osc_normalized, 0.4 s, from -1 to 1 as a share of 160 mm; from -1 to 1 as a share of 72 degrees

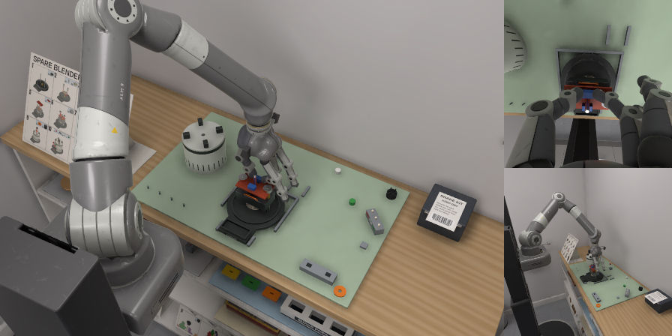R 533 -82 138, 1 1 -100, -11 -99 -1, 15, tips 0 -20 175, 30 95 177, 0 18 177, -30 99 175. Base. Camera -338 -505 1197, 61 31 -73, 43 -90 -2

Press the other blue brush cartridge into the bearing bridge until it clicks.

[-0.004, 0.002, -0.035, 0.000, 0.000, 0.000, 1.00, 0.000, 0.000, 0.000, 0.000, 0.000, 0.000, 0.000, 0.000, 0.000, 0.000, 0.000, 0.000, 0.000, 0.000, 0.000]
